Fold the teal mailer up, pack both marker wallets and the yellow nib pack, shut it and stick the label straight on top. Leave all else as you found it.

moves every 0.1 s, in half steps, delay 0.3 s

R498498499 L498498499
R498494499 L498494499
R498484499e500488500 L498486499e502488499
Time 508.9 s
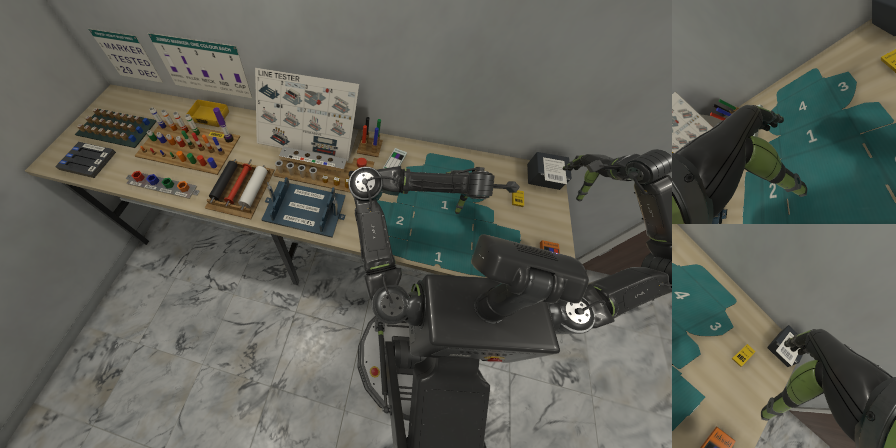C560 R682691394500600500508500600096t515488623i521606624m504606625r487607622l472604602e715689319 L596707394501600501493501400096t515512623i521394624m504394625r487393622l472396602e517668375

R497472497e501474498 L499474498e502474499
R497462497e501466498 L499462498e502464499
R499454498e499462502 L497454497e502462499
R499452498e499462504 L498454499e502460499
R498456499e499462502 L498456499e502460499
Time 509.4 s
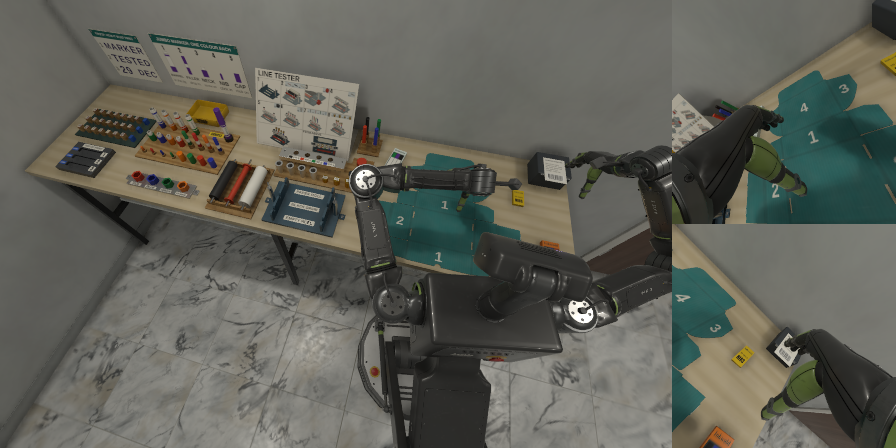C560 R682687394499600500508500600096t515488623i521606624m504606625r487607622l472604602e714686320 L596703394501600500493500400096t515512623i521394624m504394625r487393622l472396602e517665375

R498462499e500464500 L498460499e502464501
R498460499e501462498 L497462497e501462502
R498454499e499458498 L497456497e502458499
R497460497e501462498 L498460499e502462499
R497462497e500466500 L498462499e502464501
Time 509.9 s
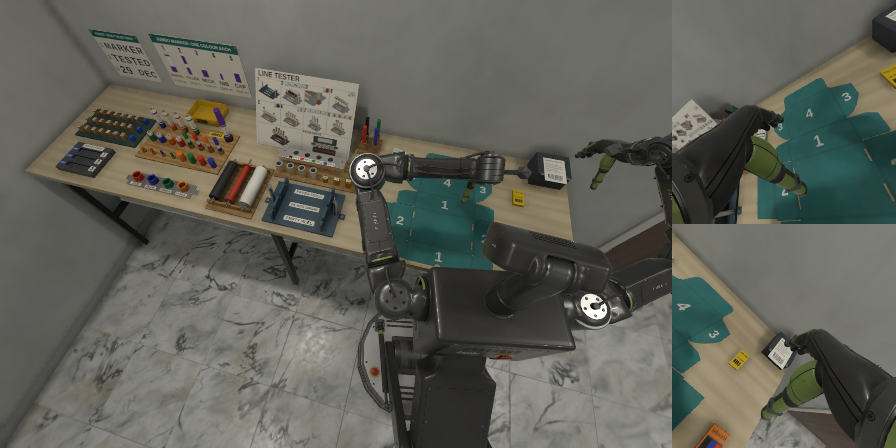C560 R682676394499600499508501600096t515488623i521606624m504606625r487607622l472604602e714676320 L596692394500600500493500400096t515512623i521394624m504394625r487393622l472396602e518654374

R498458499e500462500 L499460498e502460501
R498456499e500458500 L499458498e502458499
R498460499e501462498 L498462499e500462500
R497462497e501464498 L497462497e501464502
R497458497e502460499 L497456497e501460502
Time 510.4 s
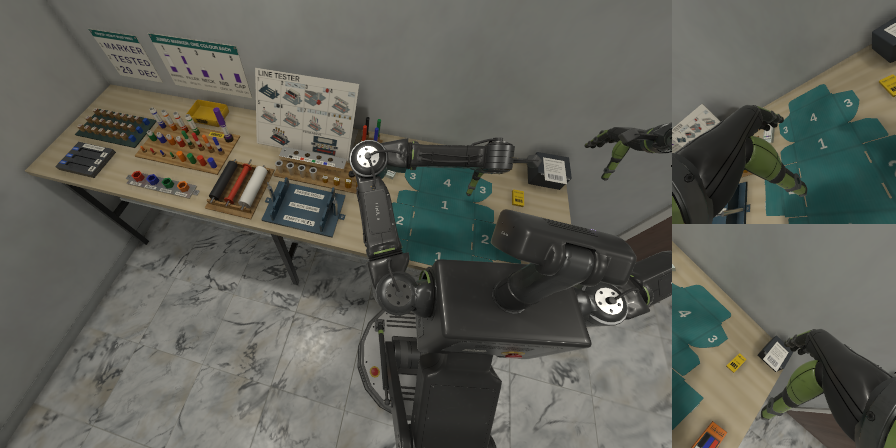C560 R682665394500600500508501600096t515488623i521606624m504606625r487607622l472604602e714665320 L596681394500600500493500400096t515512623i521394624m504394625r487393622l472396602e518643375

R498454499e500456500 L498454499e502456499
R498456499e500460500 L498458499e502460499
R497460497e499464498 L497462497e501464502
R497470497e502466493 L497470497e501466502
R499480498e502474493 L498480499e501474502
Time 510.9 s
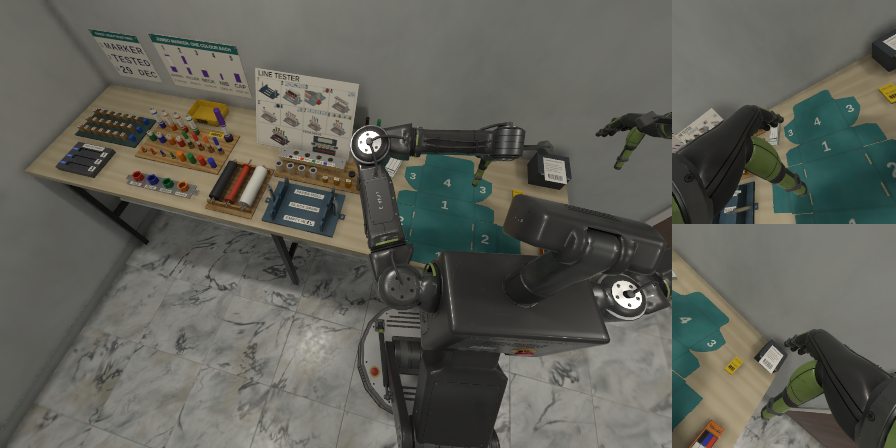C560 R682653394499600500508500600096t515488623i521606624m504606625r487607622l472604602e714653320 L596669394500600500493501400096t515512623i521394624m504394625r487393622l472396602e518632374

R499490496
hold
hold
hold
hold
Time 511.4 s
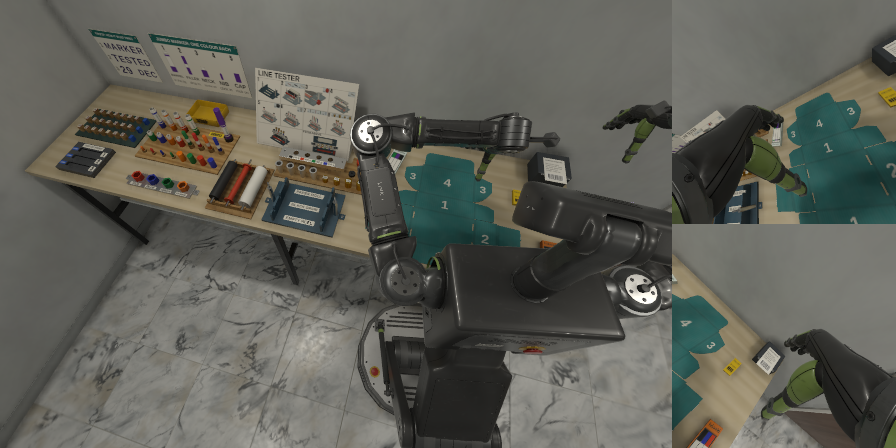C560 R682648394499600500508500600096t515488623i521606624m504606625r487607622l472604602e715646319 L596665394500600501493501400096t515512623i521394624m504394625r487393622l472396602e517625375

B499501499
B492505495
L497496497 B480511488
B468517481
B459523476
B452528472
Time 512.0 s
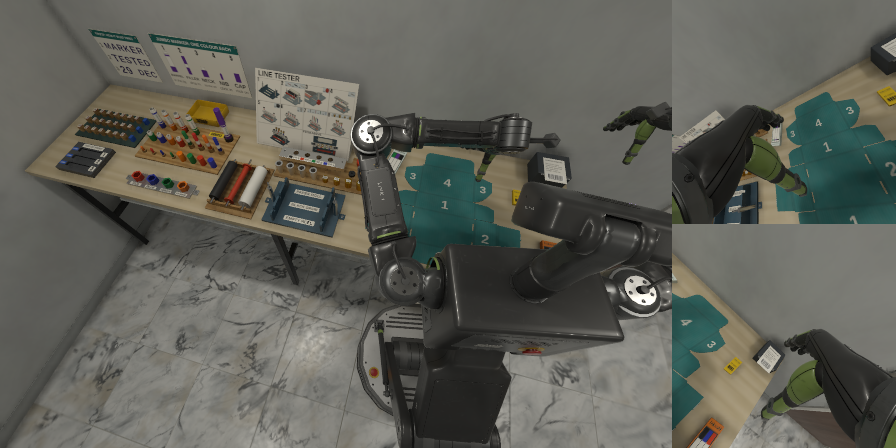C560 R683649392499600499509501600096t515488623i521606624m504606625r487607622l472604602e714646317 L597665393500600500492500400096t515512623i521394624m504394625r487393622l472396602e517625374

B449530469
B448530468
R500502508 B451529470
B456526473
B465520478
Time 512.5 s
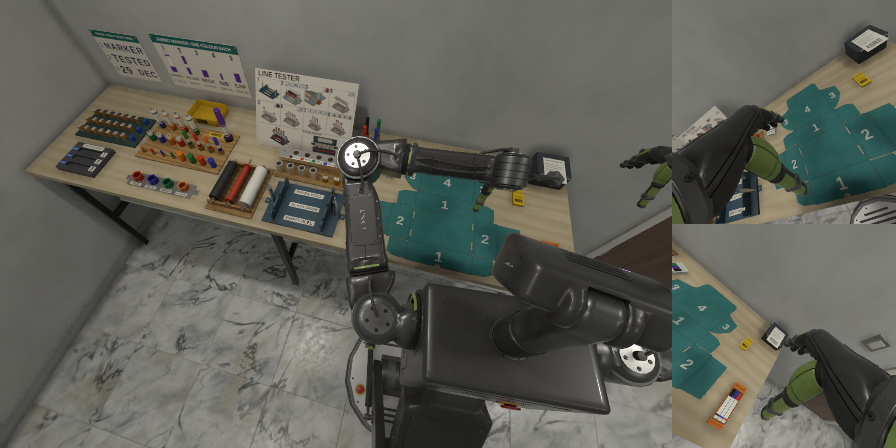C560 R675648356500600500519500598096t515488623i521606624m504606625r487607622l472604602e701646283 L590664366501600501482501402096t515512623i521394624m504394625r487393622l472396602e510625358

B474515484
B485508491
hold
hold
hold
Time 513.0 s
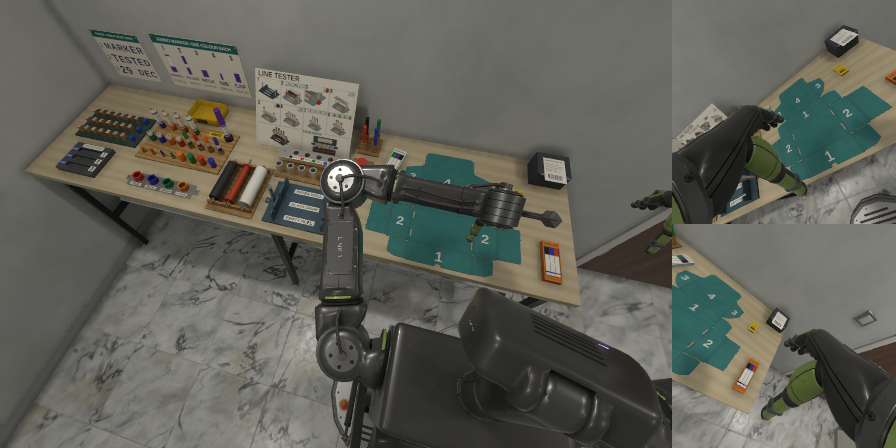C560 R667648330500600500527500596096t515488623i521606624m504606625r487607622l472604602e685646252 L583664346501600501473501404096t515512623i521394624m504394625r487393622l472396602e503625344

hold
hold
hold
hold
hold
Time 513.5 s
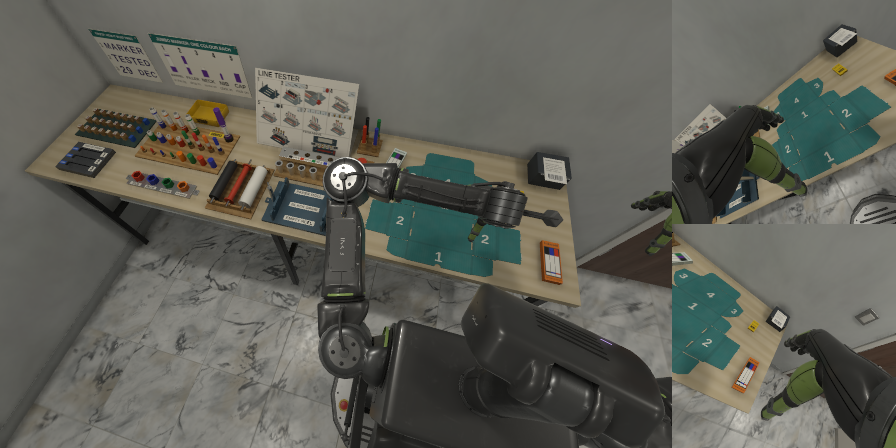C560 R668649331499600499527501596096t515488623i521606624m504606625r487607622l472604602e685646250 L584665348500600500473500404096t515512623i521394624m504394625r487393622l472396602e503625344

hold
hold
R491498499501500502500
R484502501502500508500
R477506507502502514500 L495496497
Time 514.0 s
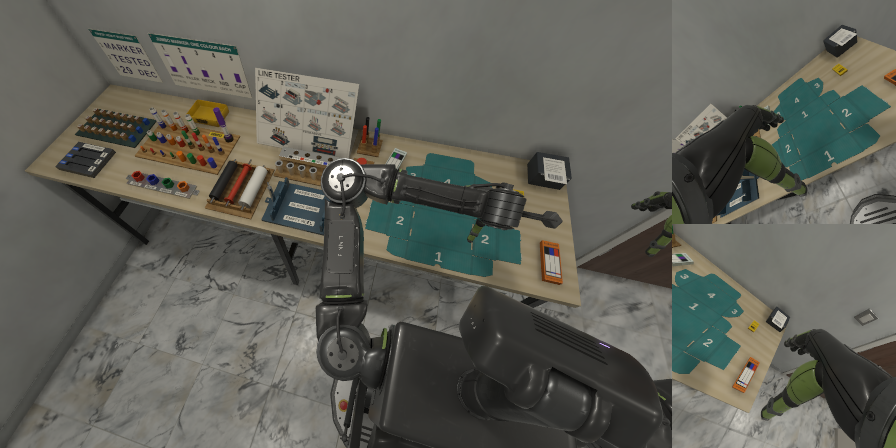C560 R668648330499600500527500596096t515488623i521606624m504606625r487607622l472604602e685646250 L584664347501600500473500404096t515512623i521394624m504394625r487393622l472396602e502625344

R468512512500502519500
R460516514499502525500
R451518517502504533500
R443520518500506540500
R434520518496508547500
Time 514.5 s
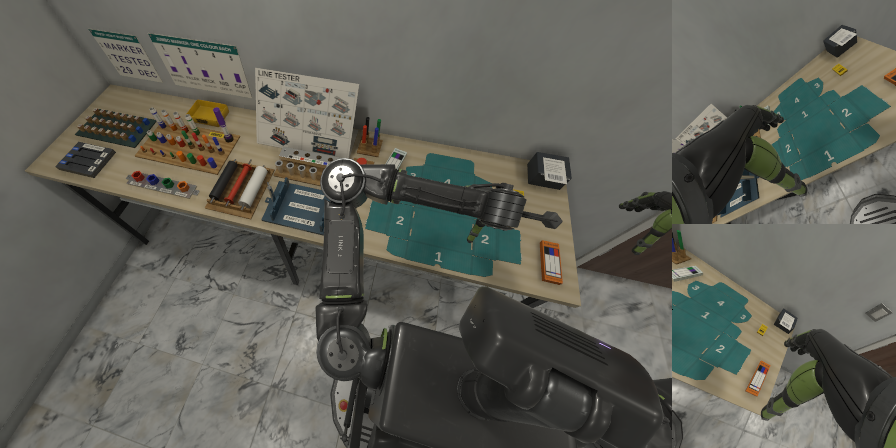C560 R662651332487599500528503596096t515488623i521606624m504606625r487607622l472604602e684647251 L583664347501600500473501404096t515512623i521394624m504394625r487393622l472396602e502625344

R430518517493510552500
R423516515491514559500
R421512514486516565500
R422508513480520571500
R424502513473522577500e497536509
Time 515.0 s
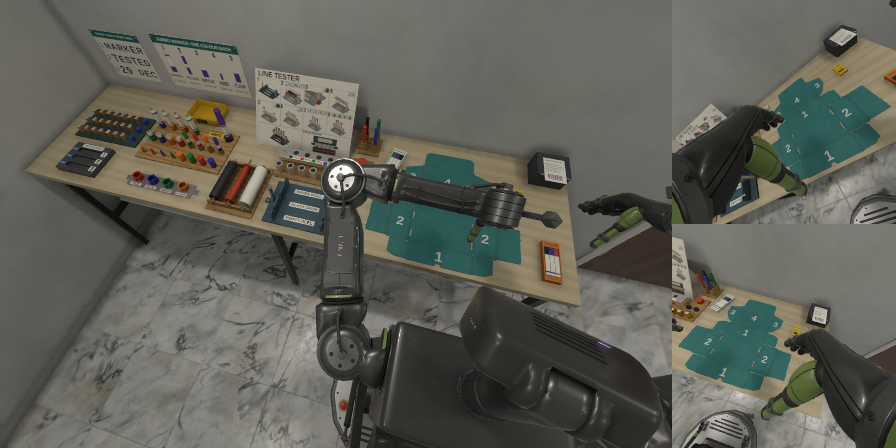C560 R644656337446584499531520593096t515488623i521606624m504606625r487607622l472604602e684651253 L583664347501600500473501404096t515512623i521394624m504394625r487393622l472396602e502625344

R428494512465524582500
R436488516457526586500
R444478521451530592500
R459468529447532600500
R481458541444534605500e492544502
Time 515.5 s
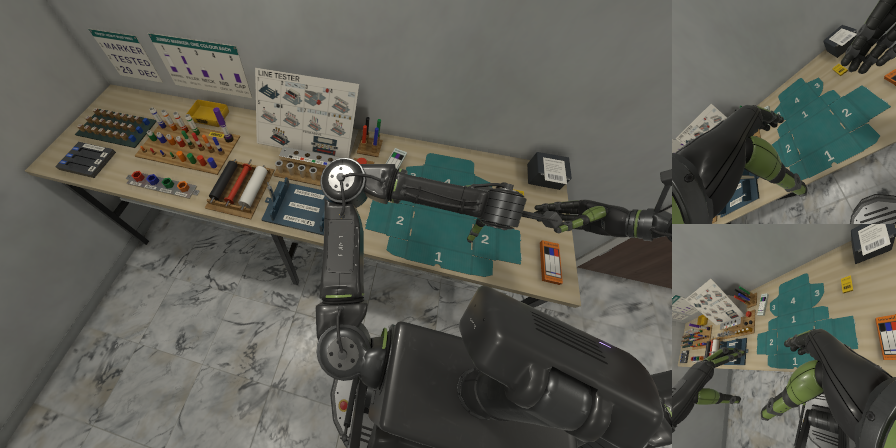C560 R622655342404527501519563576096t515488623i521606624m504606625r487607622l472604602e684659254 L583664347501600500473501404096t515512623i521394624m504394625r487393622l472396602e502625344

R506452553447534606500e490548503
R530456558449536606500e490544501
R552466561451536605500
R569482560452534603500
R583502558451534605500
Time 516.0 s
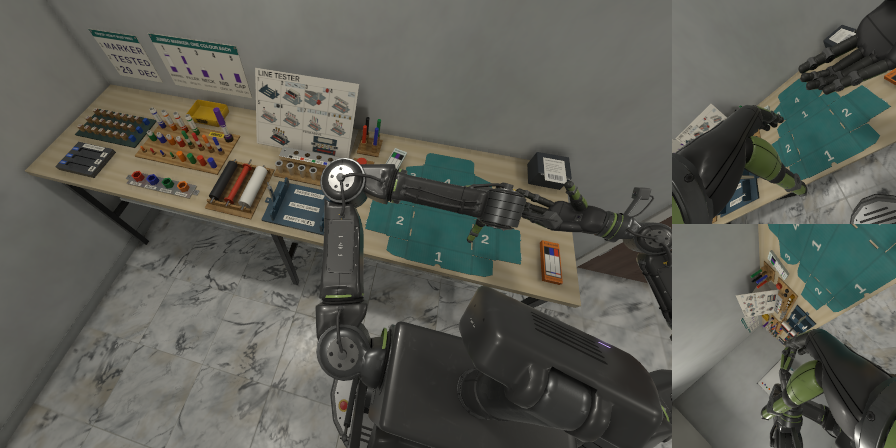C560 R618642355426445539459583538096t515488623i521606624m504606625r487607622l472604602e682670255 L583664347501600500473501404096t515512623i521394624m504394625r487393622l472396602e502625344

R587520553451532607500
R584536549456530608500
R575542546461528604500
R561546542464526601500
R543550537469522595500
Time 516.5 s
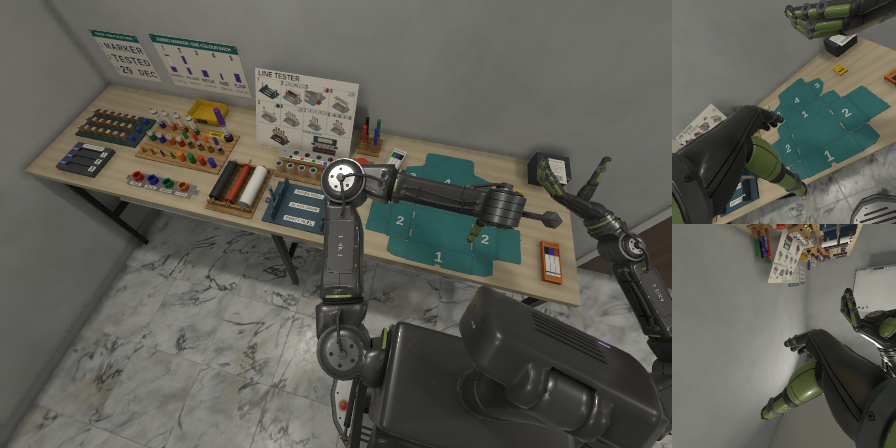C560 R642643373511442581409527531096t515488623i521606624m504606625r487607622l472604602e679680254 L583664347501600500473501404096t515512623i521394624m504394625r487393622l472396602e502625344

R525560532468520593500
R506568525465518590500
R489578518464516586500
R474588512460512588500
R464598505457512593500
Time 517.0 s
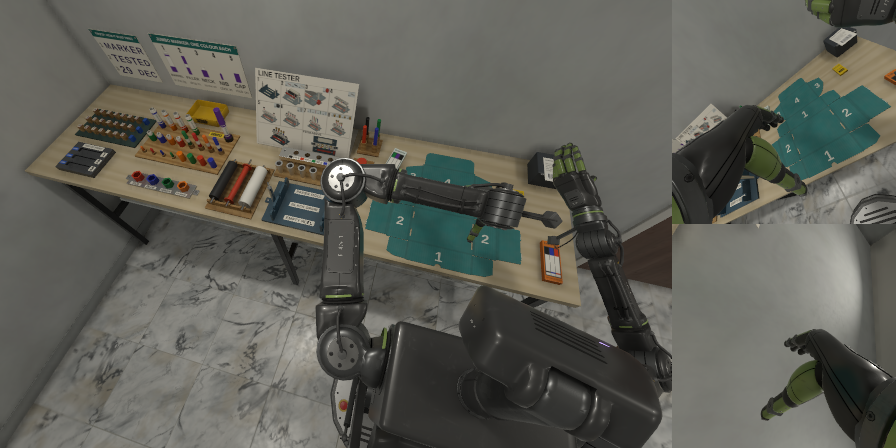C560 R657661384556508583426459553096t515488623i521606624m504606625r487607622l472604602e671693262 L583664347501600500473501404096t515512623i521394624m504394625r487393622l472396602e502625344

R458602498457514599500
R461596495462516595500e460530521
R469578493469518583500e472520513
R474564491474520573500e480514508
R479554492476522564500e483512507
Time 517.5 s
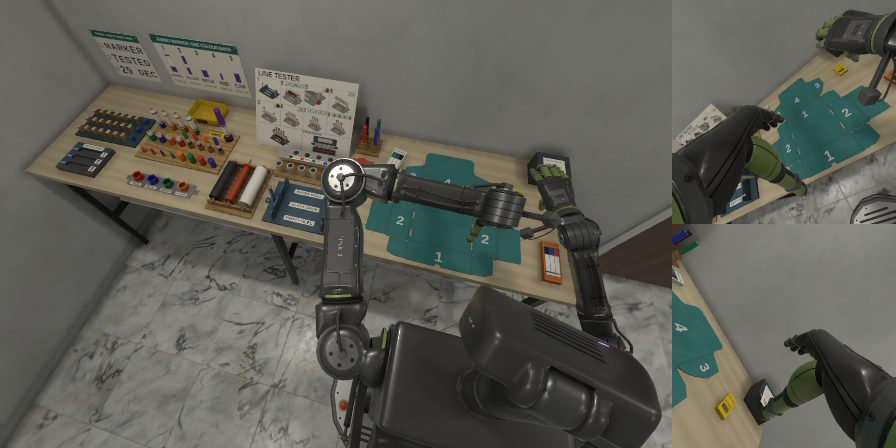C560 R647691385524577559483444581096t515488623i521606624m504606625r487607622l472604602e659703272 L583664347501600500473501404096t515512623i521394624m504394625r487393622l472396602e502625344

R481546491478522557500e483510507
R481540491480520550500e487510504
R483534493482518545500e489508504
R486528494485518538500e490506503
R488522493487516531500e490504503
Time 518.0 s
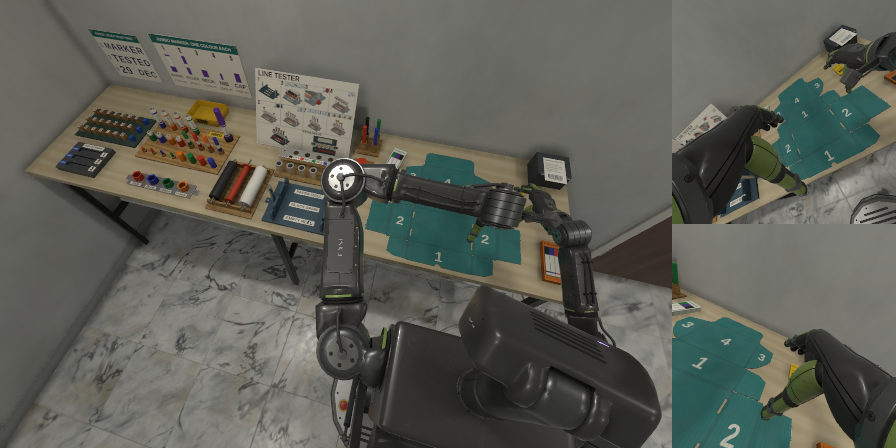C560 R639708382478590537530470591096t515488623i521606624m504606625r487607622l472604602e653707274 L583664347501600500473501404096t515512623i521394624m504394625r487393622l472396602e502625344

R488518493489512526500e492506502
R490514495491508519500e495504504
R493510496492506515500
R497502497496504507500
hold
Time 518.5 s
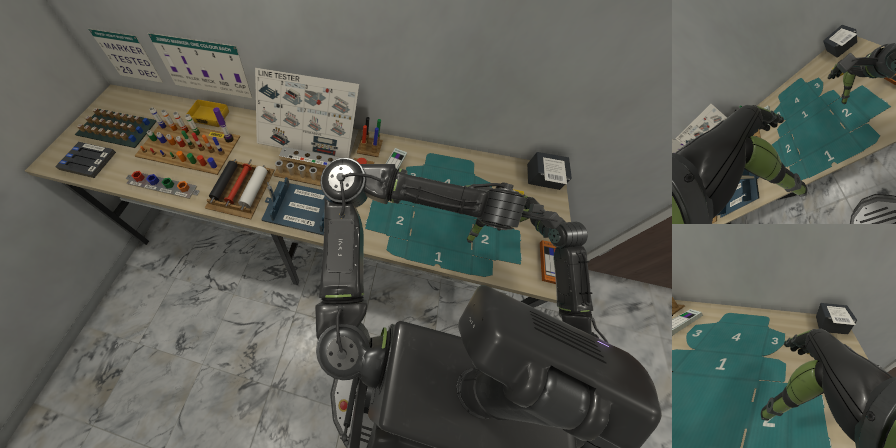C560 R635715380454584530549495587096t515488623i521606624m504606625r487607622l472604602e651709274 L583664347501600500473500404096t515512623i521394624m504394625r487393622l472396602e502625344

R498498499500500500500
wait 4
R498496499
R497494497
hold
hold
hold
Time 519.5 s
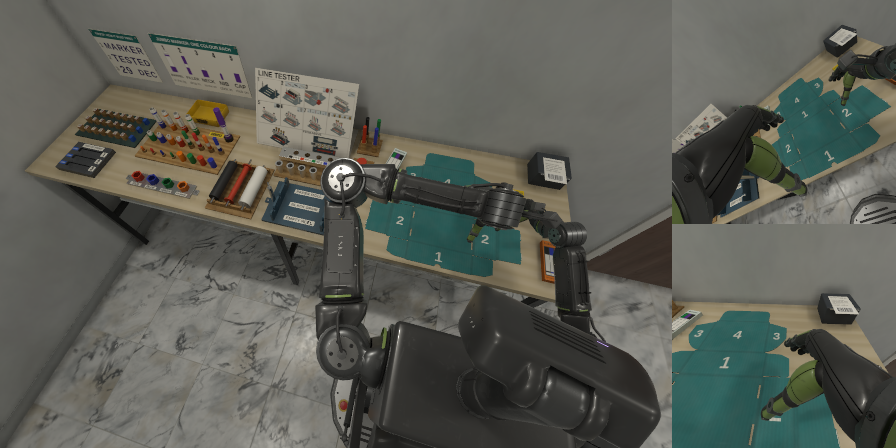C560 R634717380450582529551500586096t515488623i521606624m504606625r487607622l472604602e650710274 L583664347501600500473501404096t515512623i521394624m504394625r487393622l472396602e502625343

L499498498
L502500499499502496500
L509500501496504493500e499522509
L516502504495508489500e500536513
L521504506493508485500e498542513
L522504512490508482500e498556515
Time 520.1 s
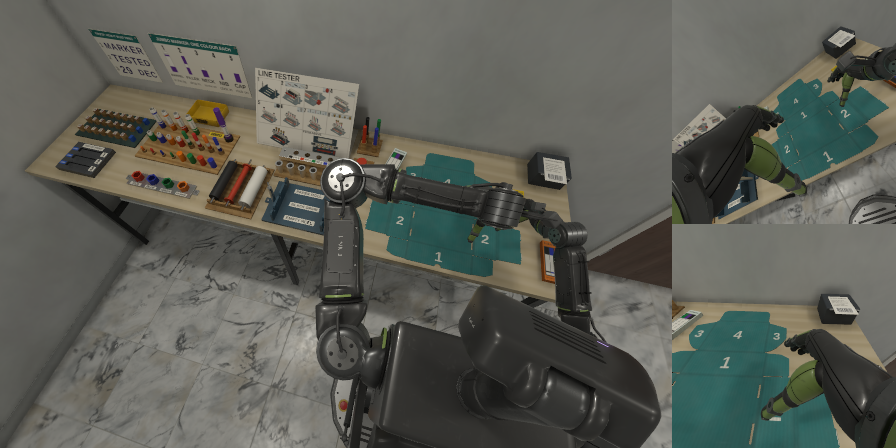C560 R634716380450582529551500586096t515488623i521606624m504606625r487607622l472604602e650710274 L584664347502600500472500404096t515512623i521394624m504394625r487393622l472396602e502625344

L524504516490510480500e496566516
L524506522490510476500e491574513
L522506531489508472500e488584510
L515510541489504472500e490592507
L508514552491500471500e485598500
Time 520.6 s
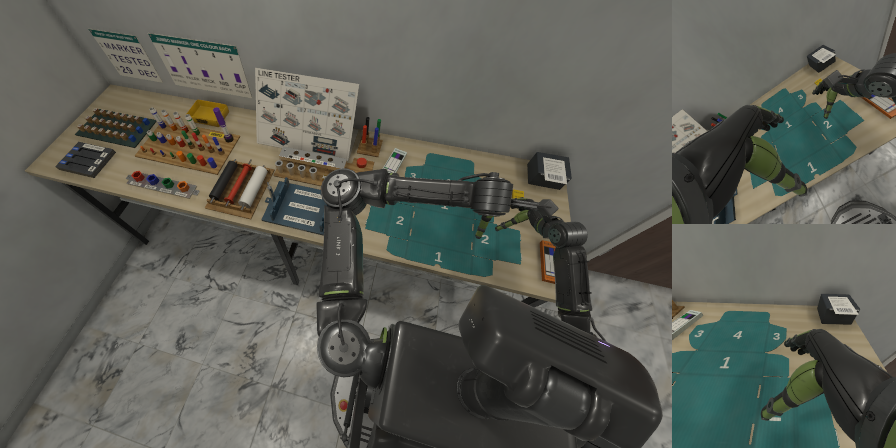C560 R634716380450582529551500586096t515488623i521606624m504606625r487607622l472604602e650709274 L591666350517598491464498407096t515512623i521394624m504394625r487393622l472396602e502638347

L498522561493498471500e481598493
L486532571494494473500e479602486
L473542577495488476500e483602478
L461550579496484480500e480598470
R498496499 L451562580497482482500e477594465
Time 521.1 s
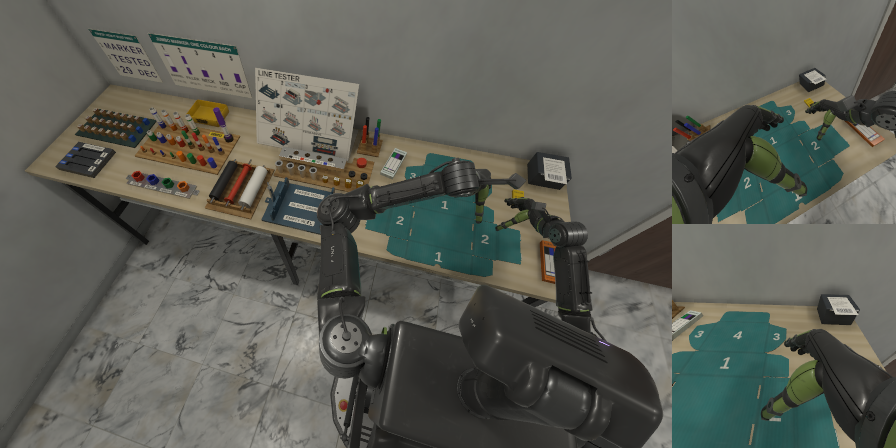C560 R634716380451582529551500586096t515488623i521606624m504606625r487607622l472604602e650709274 L595670365542589482462500408096t515512623i521394624m504394625r487393622l472396602e498663348

L442572576498480486500e473586460
L432578571500480492500e474578458
L425582563501480496500e476568455
L424582553500480500500e478560455
L427576543501480502500e481550458
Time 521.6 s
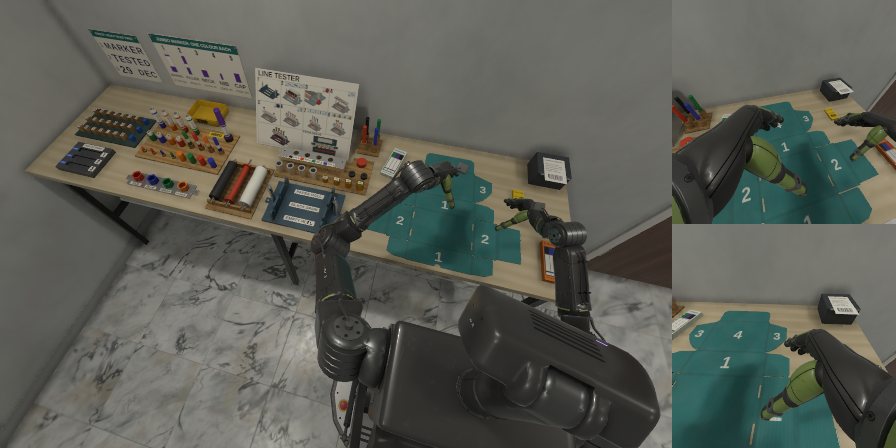C560 R634716380451582529551500586096t515488623i521606624m504606625r487607622l472604602e650710274 L583687387558580487477501403096t515512623i521394624m504394625r487393622l472396602e492689340

L432570531501484502500e483542464
L440560523499488504500e484532469
L452548515499490504500e489522476
L465534509501492504500e492516481
L480518504
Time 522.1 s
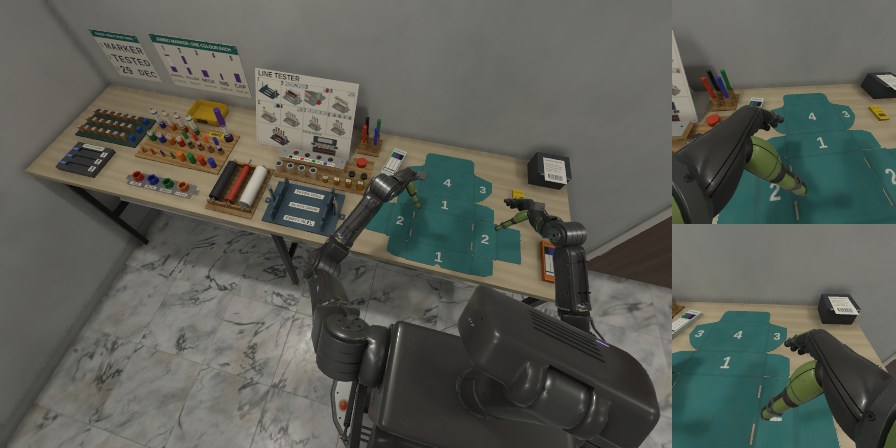C560 R634716380451582529551500586096t515488623i521606624m504606625r487607622l472604602e650710274 L563709400559580497494501400096t515512623i521394624m504394625r487393622l472396602e485705328

L494504500500498500500
hold
hold
hold
hold
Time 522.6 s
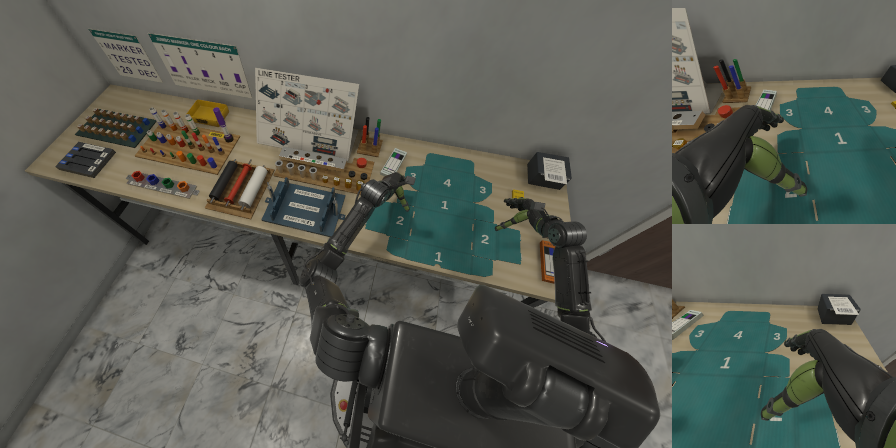C560 R634716380451582529551500586096t515488623i521606624m504606625r487607622l472604602e650709274 L556715402558582500498501400096t515512623i521394624m504394625r487393622l472396602e483709323

L499496498
L499494496
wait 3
R499546498 L499522498
R499586498 L498548499
R499566496 L498558499498498501500
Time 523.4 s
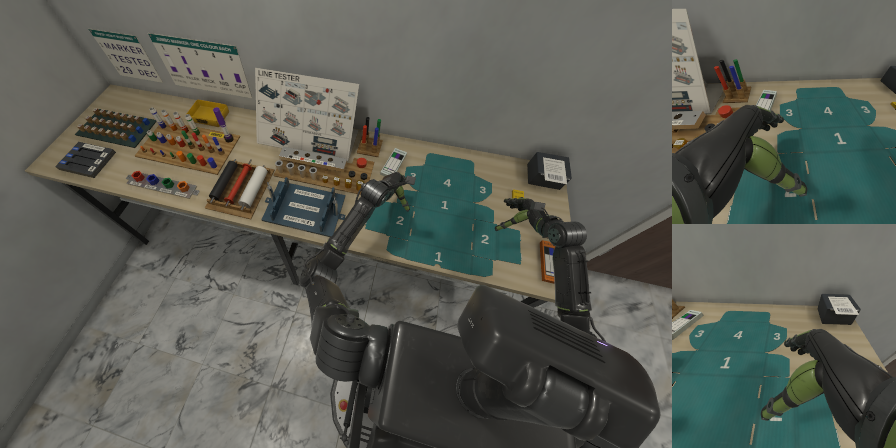C560 R634716380451582529551500586096t515488623i521606624m504606625r487607622l472604602e650709274 L556715402558582500499501400096t515512623i521394624m504394625r487393622l472396602e483709323

R499520498 L498552499
L499530498
hold
hold
R495520497 L500520494
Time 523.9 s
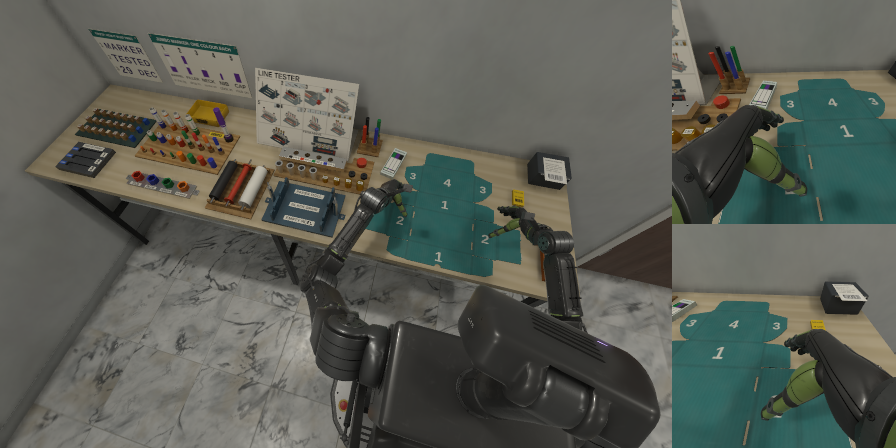C560 R634729380450582529551500586096t515488623i521606624m504606625r487607622l472604602e648713270 L556726402558582500499500400096t515512623i521394624m504394625r487393622l472396602e483712320

R491540497 L502540493
R491546497 L502544493
R494538495 L500538494
R497530497 L501530496
R498520499 L499518498
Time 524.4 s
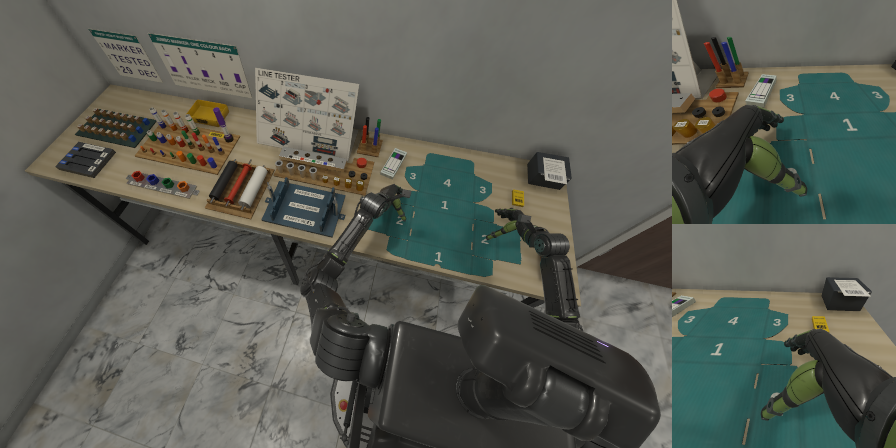C560 R633733379450582529551500586096t515488623i521606624m504606625r487607622l472604602e646715269 L556732401558582499499500400096t515512623i521394624m504394625r487393622l472396602e483714317

R498508499 L499508498
R499502496498500501500 L499502498501500502500
R499502498
hold
hold
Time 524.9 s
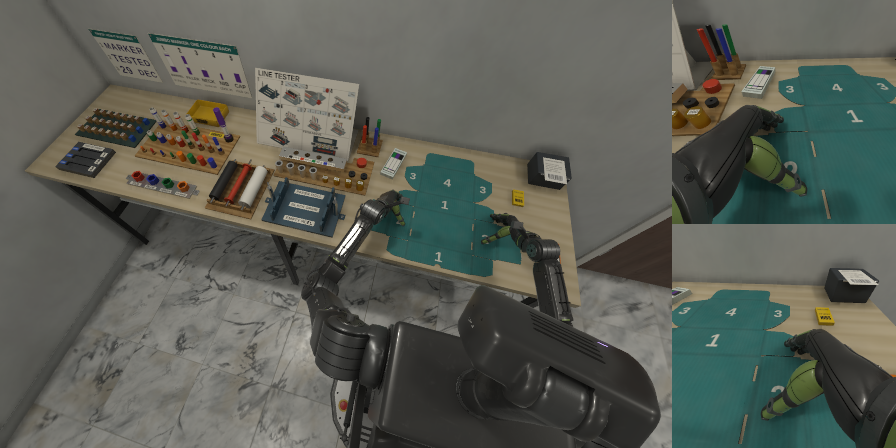C560 R632740379451582529551500586096t515488623i521606624m504606625r488607621l472604602e645716268 L556739401558582500499501400096t515512623i521394624m504394625r488393621l472396602e484716315

R493500492r498499501 L501500491
R487498485 L501498483r498501500
R488498481r498497501 L499498477r498502501
R489498478r498496501 L496498474
R486498469r498495501 L490498467r499503501
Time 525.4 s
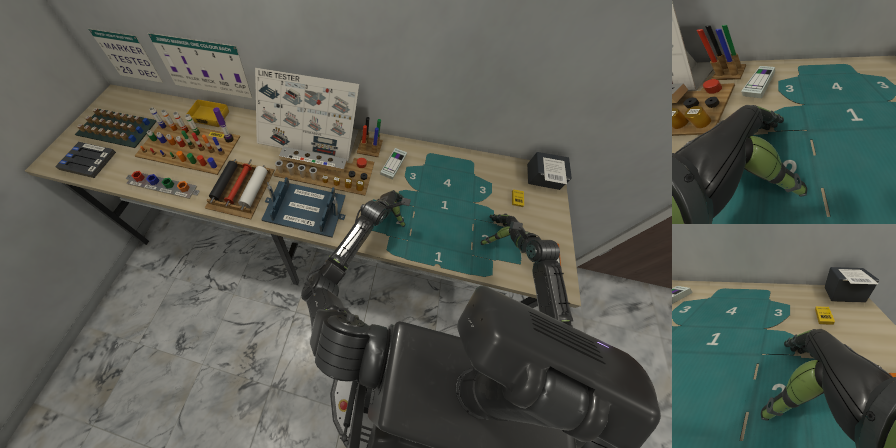C560 R632741378451582529551500586096t515488623i521606624m504606625r488610621l472604602e644717268 L557740400557582500499501400096t515512623i521394624m504394625r488391621l472396602e484716315

R483500459 L485498459
R481500451r499496501 L481500451
R480500450 L480500450r499503501
R480500450r499496501 L481500451
R480500450 L481500451
